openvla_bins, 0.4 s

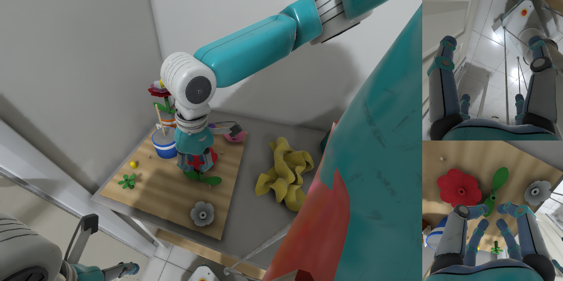R -37 55 401, -1 69 72, -68 53 -51, 23, tips 0 -18 123, 18 0 123, 0 18 123, -18 0 123. L -183 263 238, -10 79 60, 60 -43 67, 126, tips 0 73 123, 73 0 123, 0 -73 123, -73 0 123. Base. Head -48 46. Camera 427, 0 -69 -72

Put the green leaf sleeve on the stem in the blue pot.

135 143 144 128 128 128 47 128 128 128 128 128 128 128 128 128 128 128 128 128 128 128 128 128 128 255 128 128 128 128 128 128 128 128 128 128 128 128 128 128 128 128 128
